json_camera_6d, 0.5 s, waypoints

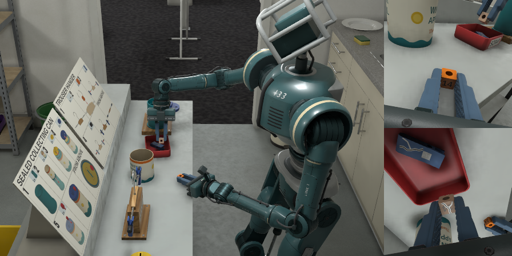R -124 40 1994, -1 99 17, 100 1 0, 19. L -36 191 1872, -72 -19 67, 68 -36 64, 19. Base. Camera 1104, 1 -87 -49
{"right": {"position": [-0.124, 0.040, 1.994], "rotation": [-0.001, -0.170, 0.985, 1.000, 0.007, 0.003], "gripper": 0.019}, "left": {"position": [-0.036, 0.191, 1.872], "rotation": [-0.117, -0.913, -0.391, 0.683, -0.360, 0.636], "gripper": 0.019}, "base": [0.000, 0.000, 0.000]}

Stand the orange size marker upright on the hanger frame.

{"right": {"position": [-0.124, 0.040, 1.994], "rotation": [-0.001, -0.170, 0.986, 1.000, 0.007, 0.003], "gripper": 0.009}, "left": {"position": [-0.038, 0.137, 1.826], "rotation": [0.042, -0.981, -0.191, 0.642, -0.120, 0.757], "gripper": 0.009}, "base": [0.000, 0.000, 0.001]}
